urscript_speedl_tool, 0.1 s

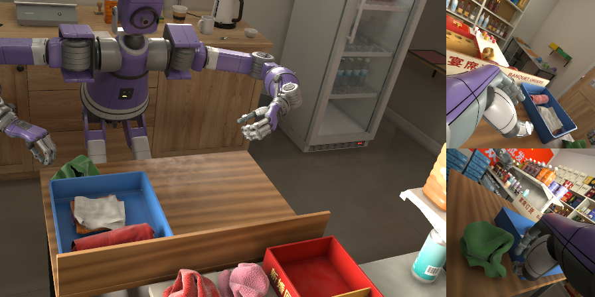R -411 833 1170, 38 91 -13, 89 -40 -21, 13, tips 16 34 123, 21 61 124, 4 65 125, -12 66 122. L 175 686 1287, -91 37 -20, -22 0 98, 40, tips 15 -19 124, 21 -75 126, 4 -74 126, -12 -75 122. Base. Camera 927, 8 52 85, 99 -16 0

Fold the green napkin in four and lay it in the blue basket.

speedl(in_tool([0.005, -0.032, 0.057, -0.14, -0.06, 0.10]), a=5) # right
rq_move(198) # right
set_thumb([0.000, 0.000, 0.000]) # right
set_index([0.000, 0.000, 0.000]) # right
set_middle([0.000, 0.000, 0.000]) # right
set_ring([0.000, 0.000, 0.000]) # right
speedl(in_tool([0.000, 0.000, 0.000, 0.00, 0.00, 0.00]), a=5) # left
rq_move(148) # left
set_thumb([0.000, 0.000, 0.000]) # left
set_index([0.000, 0.000, 0.000]) # left
set_middle([0.000, 0.000, 0.000]) # left
set_ring([0.000, 0.000, 0.000]) # left
set_base([0.000, 0.000, 0.00])
